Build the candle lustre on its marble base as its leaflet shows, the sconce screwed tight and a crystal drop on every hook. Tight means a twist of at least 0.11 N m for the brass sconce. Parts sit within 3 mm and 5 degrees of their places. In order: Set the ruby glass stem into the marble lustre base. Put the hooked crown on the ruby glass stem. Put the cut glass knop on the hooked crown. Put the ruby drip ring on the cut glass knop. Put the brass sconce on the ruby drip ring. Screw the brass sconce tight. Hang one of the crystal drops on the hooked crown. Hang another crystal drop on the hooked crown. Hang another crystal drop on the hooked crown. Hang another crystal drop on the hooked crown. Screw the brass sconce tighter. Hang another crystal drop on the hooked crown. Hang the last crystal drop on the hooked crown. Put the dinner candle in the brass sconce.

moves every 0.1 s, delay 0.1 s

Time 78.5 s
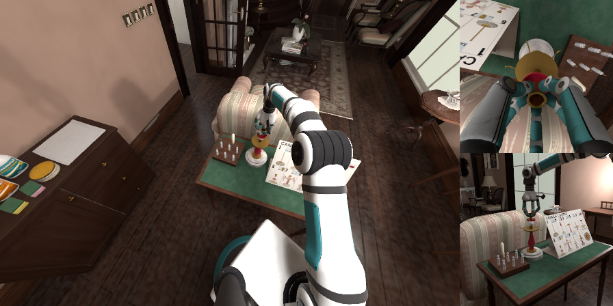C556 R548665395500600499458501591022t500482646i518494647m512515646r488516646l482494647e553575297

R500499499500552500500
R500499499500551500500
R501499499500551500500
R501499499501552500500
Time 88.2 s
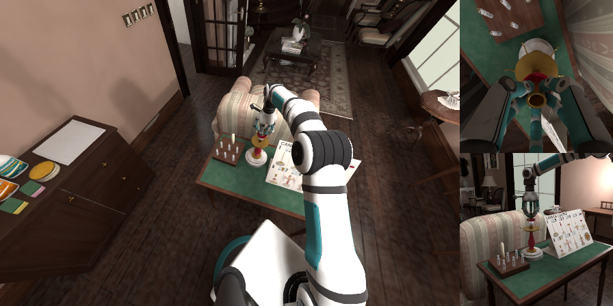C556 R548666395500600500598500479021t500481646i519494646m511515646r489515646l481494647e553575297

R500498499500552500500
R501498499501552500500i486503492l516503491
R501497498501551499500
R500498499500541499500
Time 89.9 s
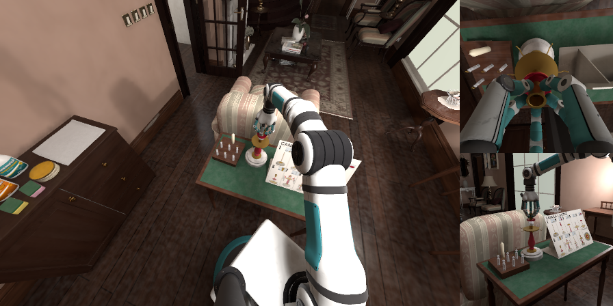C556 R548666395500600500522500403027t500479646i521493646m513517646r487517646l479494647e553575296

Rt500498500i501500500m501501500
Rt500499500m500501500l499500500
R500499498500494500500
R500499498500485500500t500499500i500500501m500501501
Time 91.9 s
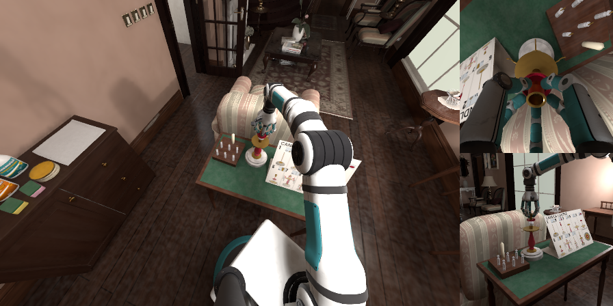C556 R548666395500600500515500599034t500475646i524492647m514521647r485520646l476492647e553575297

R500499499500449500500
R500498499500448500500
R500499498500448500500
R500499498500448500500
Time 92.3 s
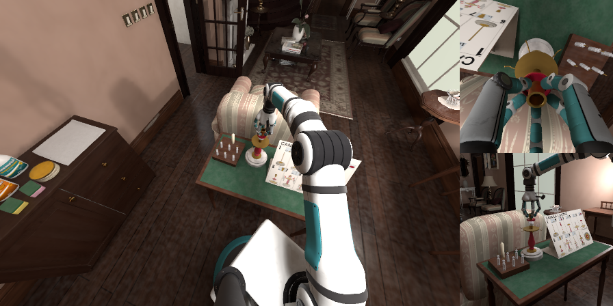C556 R548666395500600500442500581034t500475646i524492647m514521647r485520646l476492647e553576297

R500499498500448500500
R500498498501449500500
R500498498501449500500
R500498498500448500500
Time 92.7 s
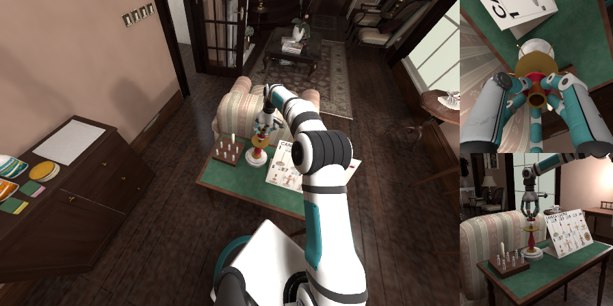C556 R548666395500600500401500517034t500475646i524492647m514521647r485520646l476492647e553575296

R500499498500448500500
R500499499500449500500
R500498499500460500500
R500499498501473500500
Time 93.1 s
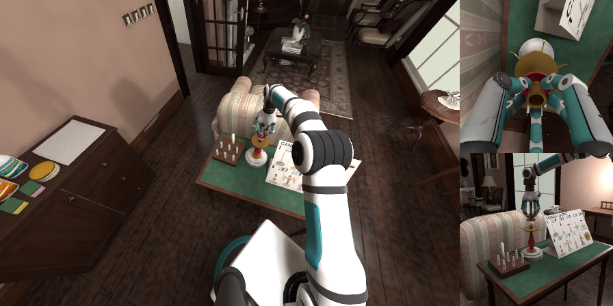C556 R548666395500600500418500443034t500475646i524492647m514521647r485520646l476492647e553575296

R500499498501486500500
hold
hold
Ri498500500m499498500r501500500l502500500
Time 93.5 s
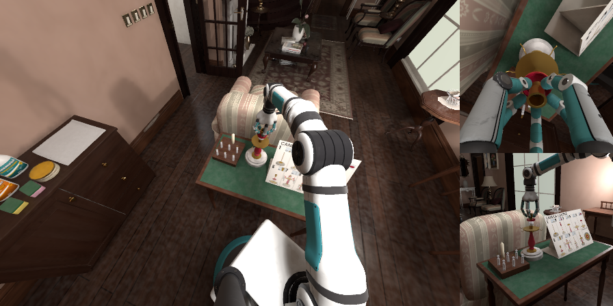C556 R548666395500600500435500424034t500475646i524492647m514521647r485520646l476492647e553575296

Rt500504500i495502500m497496500r503497500l505501500
R500498498500500500500i494502500m497495500r503496500
Rt500504500i494502499m497495499r503496500l505502499
Rt500504500i494502499m499499499r503496500l505502499
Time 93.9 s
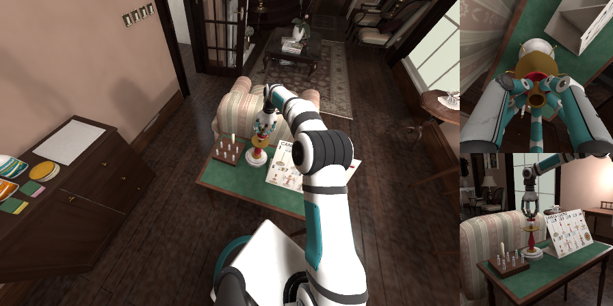C556 R548666395500600500435500424027t500478646i520494647m512518647r487517647l480493647e553575296

Rt500504500i499500499r503496500l501500500
Rt500501500i497501499m499498499r501499499l501501499
Rt500503498i491503496m495492497r504494496l507502497
Rt500507496i486505493m491488494r507490493l512504494
Rt500509495i484505491m491487492r508488492l514505492
Rm491488492
R500499499500506500500r509489493
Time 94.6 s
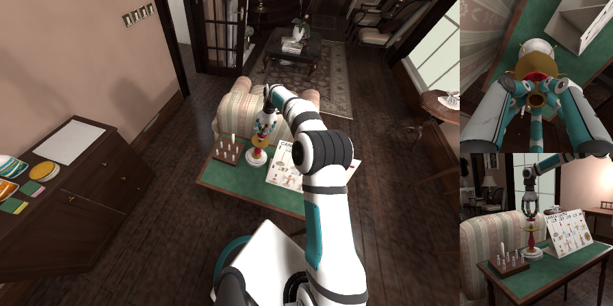C556 R548666395500600500435500424022t500481646i518494647m512516647r489515646l482493646e553575296

R500499498500515500500
R500499498500529500500t500509495i484505491m490488492r509488492l514506492
R500499498500543500500r509487492
R500499499500550500500m489488491
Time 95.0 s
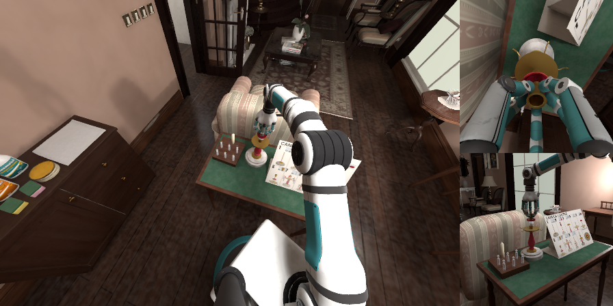C556 R548666395500600500414500448022t500481646i518494647m512515647r489515646l482493646e553575296

R500499499501551500500i483505491
R500499499501552500500
R500498499500552500500
R500498499500552500500
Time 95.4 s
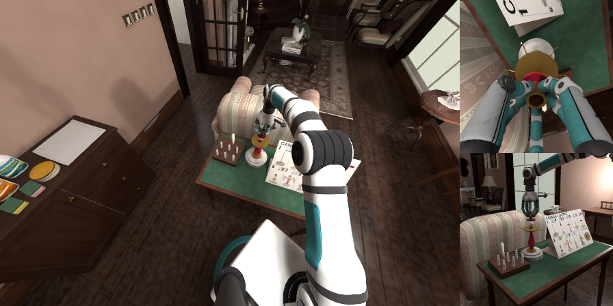C556 R548666395500600500403500523022t500481646i518494647m512515646r489515646l482493646e553575297

R500498499500552500500
R500498499500552500500
R501498499500552500500
R501498499501551500500
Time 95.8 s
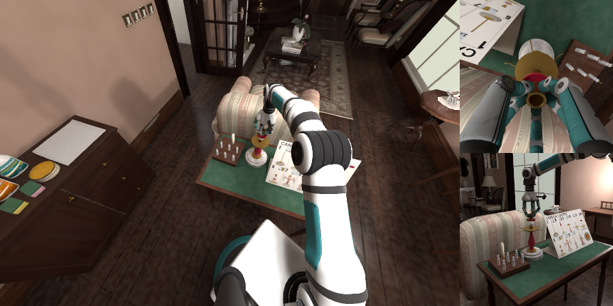C556 R548666395500600499447501585022t500481646i518494647m512515646r489515646l482493646e553576297

R500498499501551500500
R500498499500552500500
R501498499500552500500
R501498498500552500500m489489492r509488492l514508492
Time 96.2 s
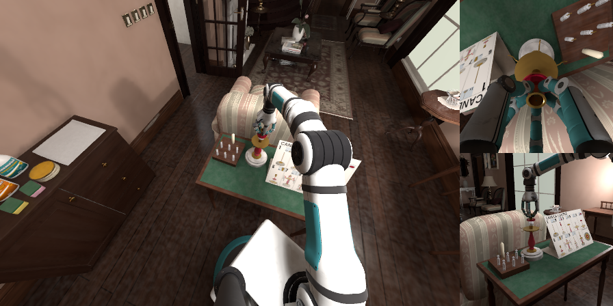C556 R548666395500600499522501597022t500481646i518494647m512515646r489515646l482493646e553576297

R501498498500552500500
R501498498500552500500
R500498498500552500500
R500498498500552500500
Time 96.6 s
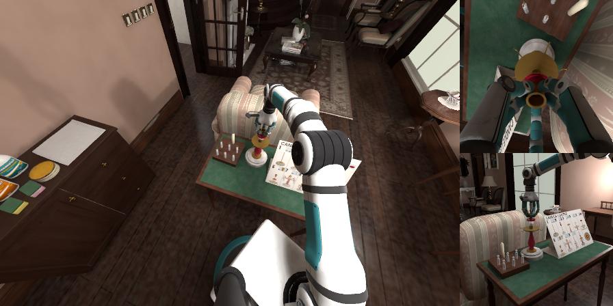C556 R548666395499600499585501553022t500481646i518494647m512515646r489515646l482493646e553575297

R500498498500551499500
R501498498500551499500
R501498498501552500500
R501498498501552500500
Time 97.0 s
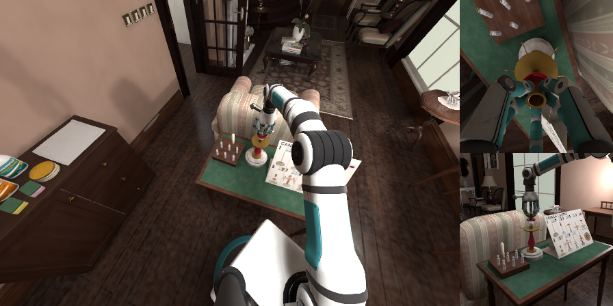C556 R548666395500600500598500479022t500481646i518494647m512515646r489515646l482493646e553575296

R500498498500552500500
R500498498500552500500
R500498498500551500500i483505490m488490492r510488492
R500498498500540500500
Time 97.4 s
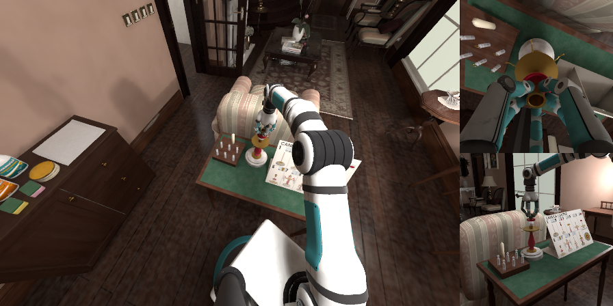C556 R548666395500600500554500416022t500481646i517494647m512515646r489515646l482493646e553575296

R500498498500527500500
R500498498500514500500
hold
hold
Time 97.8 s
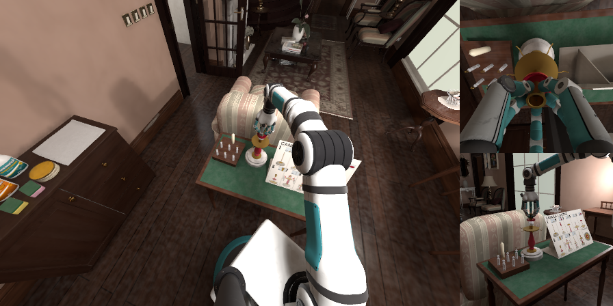C556 R548666395500600500522500402022t500481646i517494647m511516646r489515646l482493646e553575296

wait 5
Rt500505498i490503495m493494496r506493496l509505496
Rt500501499i498500499m499499499r501499499l502501499
Rt500499500i501500500m500501500r500501500l499500500
R500498498
Rt500499500m500500499r500501500
Ri500500499m500501499r499501499l499500499
Rt500496499i503499499m502503499r498503499l497499499
Rt500497500m502503500r498502500l496499500
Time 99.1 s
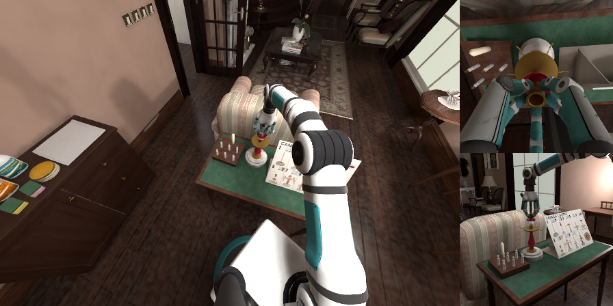C556 R548666395500600500523500403026t500479646i520494647m513517646r488517647l480492647e553575296

Rt500498500l497499500
Ri503499500r499501500l499500500
R500499498500498500500r499501500
R500499498500490500500t500499500l500501500
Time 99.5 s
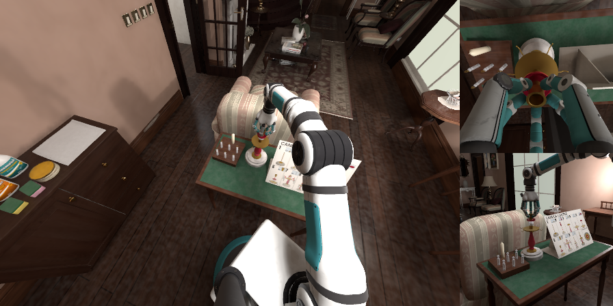C556 R548666395500600500523500403032t500476646i523493646m514520646r486519646l476492646e553575296

R500499498501479500500
R500498498501464500500
R500498498500452500500
R500499498500448500500
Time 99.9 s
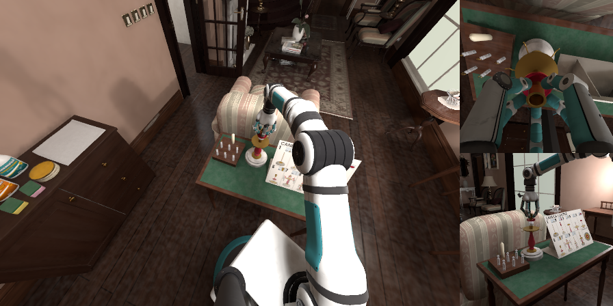C556 R548666395500600500552501415033t500475646i524492646m515520646r485520646l476492646e553575296

R500499499500447500500
R501498499500447500500t500500501
R501499498500448500500
R500499498500448500500
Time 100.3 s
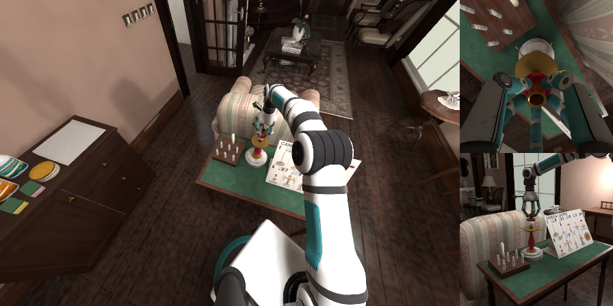C556 R548666395500600500597500477034t500475646i524492646m515520646r485520646l476492646e553575296

R500498498500447500500
R500498498500447500500
R500499499500448500500
R500499499500448500500
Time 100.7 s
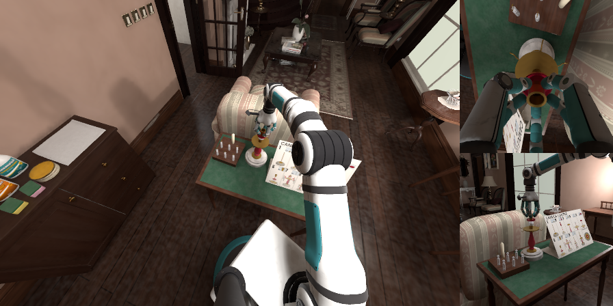C556 R548666395500600499584500554034t500475647i524492646m515520646r485520646l476492646e553575296

R500499498500447500500
R500498498500447500500
R500498498500448500500
R500499498500448500500
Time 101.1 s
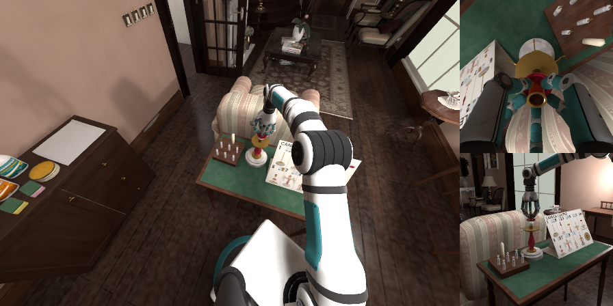C556 R548666395500600500521500598034t500475647i524492646m515520646r485520646l476492646e553575296

R500499498500447500500
R500499499500447500500
R500498499500448500500
R500499498500448500500
